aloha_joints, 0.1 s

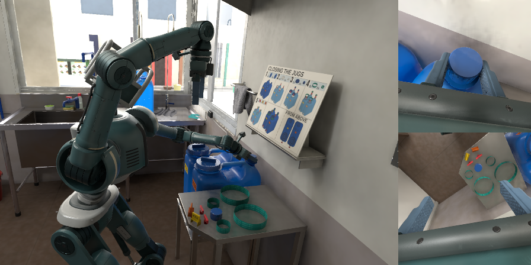R joints 162 1 -127 61 -16 109 -134, 352 -24 1316, 0 0 -100, 0 100 0, 110. L joints 42 57 -42 95 -165 69 67, 605 463 908, 71 46 -54, 55 -84 0, 48. Torso joints 343. Base. Camera 467 -880 1482, -12 94 -32, 99 14 6
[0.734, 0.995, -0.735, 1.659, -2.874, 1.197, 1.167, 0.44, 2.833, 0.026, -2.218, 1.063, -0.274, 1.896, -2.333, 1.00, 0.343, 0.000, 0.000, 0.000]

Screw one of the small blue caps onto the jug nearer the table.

[0.719, 1.030, -0.731, 1.664, -2.827, 1.117, 1.122, 0.34, 2.833, 0.024, -2.217, 1.061, -0.274, 1.897, -2.333, 1.00, 0.343, 0.000, 0.000, 0.000]
